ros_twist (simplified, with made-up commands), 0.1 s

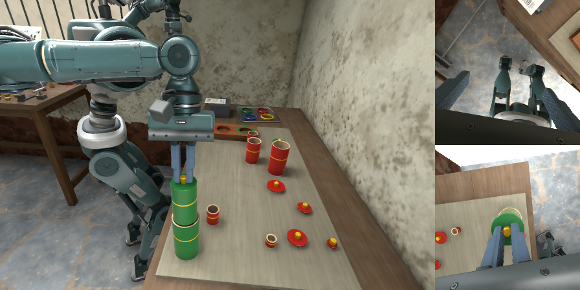R 82 -636 1054, -10 -22 -97, -91 42 0, 12. L 313 163 1160, 0 0 -100, 0 -100 0, 110. Base. Camera -18 -962 1321, 40 76 -51, 90 -44 4

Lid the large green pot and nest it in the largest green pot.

right_twist: {linear: {x: 0.003, y: -0.002, z: -0.020}, angular: {x: 0.00, y: 0.00, z: 0.00}}
right_gripper: {position: 0.000}
left_twist: {linear: {x: 0.000, y: 0.000, z: 0.000}, angular: {x: 0.00, y: 0.00, z: 0.00}}
left_gripper: {position: 0.110}
cmd_vel: {linear: {x: 0.000, y: 0.000}, angular: {z: 0.00}}
